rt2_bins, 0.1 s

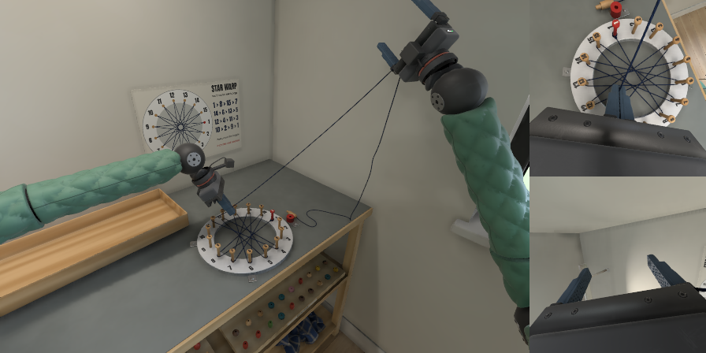R 785 -376 580, 77 27 57, 54 19 -82, 100. L 813 31 80, -1 -50 -87, -100 4 0, 0. Base. Head -6 28. Camera 154 -11 548, 88 -9 -47, -10 -100 0

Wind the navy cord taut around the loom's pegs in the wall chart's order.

0 128 126 130 128 128 128 24 128 130 129 128 128 128 255 128 128 128 128 128
